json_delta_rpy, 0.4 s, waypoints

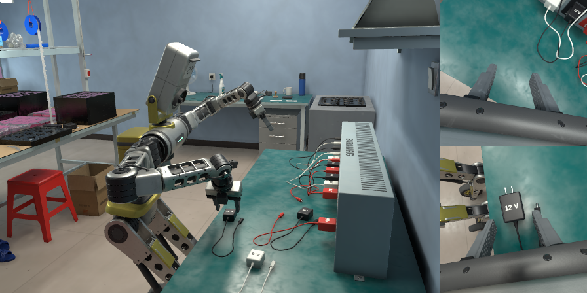R 338 -242 58, 3 50 -86, 100 -7 -1, 58. L 450 352 206, 54 11 -84, 20 -98 0, 54. Base. Camera 529 -1414 605, -17 95 -27, 98 17 -3

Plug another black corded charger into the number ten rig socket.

{"right": {"position": {"x": 0.8, "y": 22.0, "z": -36.1}, "rotation": {"roll": 0.0, "pitch": -0.1, "yaw": 0.0}}, "left": {"position": {"x": 0.0, "y": 0.1, "z": 0.0}}}
